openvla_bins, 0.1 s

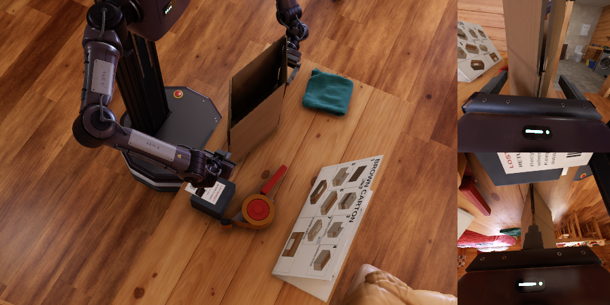R -7 11 1622, 32 -27 91, -89 -42 19, 0. L 157 -273 1756, -46 80 -37, -89 -42 19, 110. Base. Camera 1624, 0 -42 -91

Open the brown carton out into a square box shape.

128 128 128 128 128 128 5 129 126 130 128 128 128 255 128 128 128
